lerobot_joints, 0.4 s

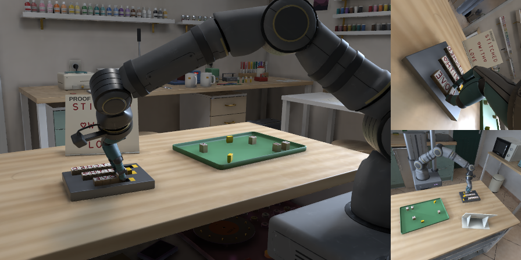R joints -50 43 7 74 -49 66 79, 445 354 37, -5 -26 -96, 99 -13 -1, 7, tips 13 25 104, 14 52 105, 5 37 53. Torso joints 447. Base. Camera -278 638 307, 82 -53 -22, -54 -84 1
{"j1.pos": -49.8, "j2.pos": 43.4, "j3.pos": 7.4, "j4.pos": 74.1, "j5.pos": -49.0, "j6.pos": 66.2, "j7.pos": 79.4, "grip.pos": 9, "thumb_x.pos": 12.8, "thumb_y.pos": 24.7, "thumb_z.pos": 104.1, "index_x.pos": 13.6, "index_y.pos": 52.0, "index_z.pos": 105.0, "middle_x.pos": 5.4, "middle_y.pos": 37.3, "middle_z.pos": 53.4, "t1.pos": 447.0, "forward.pos": 0.0, "left.pos": 0.0, "turn_left.pos": 0.0}

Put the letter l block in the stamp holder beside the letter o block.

{"j1.pos": -49.9, "j2.pos": 43.7, "j3.pos": 7.3, "j4.pos": 73.9, "j5.pos": -49.0, "j6.pos": 66.1, "j7.pos": 79.5, "grip.pos": 0, "thumb_x.pos": 14.6, "thumb_y.pos": 35.6, "thumb_z.pos": 101.1, "index_x.pos": 14.9, "index_y.pos": 41.9, "index_z.pos": 101.9, "middle_x.pos": 5.4, "middle_y.pos": 36.9, "middle_z.pos": 53.6, "t1.pos": 447.0, "forward.pos": 0.0, "left.pos": 0.2, "turn_left.pos": 0.0}
